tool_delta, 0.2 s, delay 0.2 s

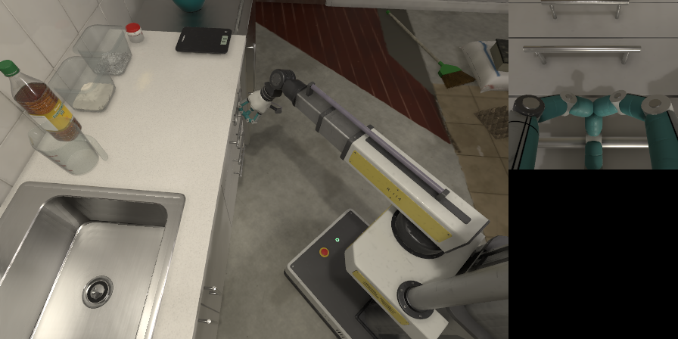R -47 863 777, -58 82 5, -49 -29 -82, 0, tips 0 -8 132, 8 4 132, -5 3 131. Camera 866, -1 86 51, 100 1 0

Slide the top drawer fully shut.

R519489485500501500502t500496504i502501503m495503504
